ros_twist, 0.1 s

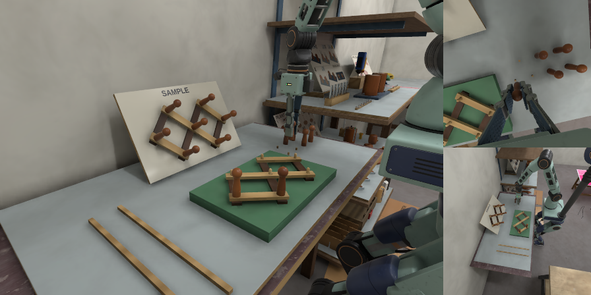R 403 -62 823, 0 -1 -100, 1 -100 1, 19. Base. Camera 25 705 1073, 63 -69 -36, -74 -67 0

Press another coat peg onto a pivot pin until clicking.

twist: {linear: {x: -0.001, y: 0.229, z: 0.025}, angular: {x: 0.00, y: 0.00, z: 0.00}}
gripper: {position: 0.000}
cmd_vel: {linear: {x: 0.000, y: 0.000}, angular: {z: 0.00}}
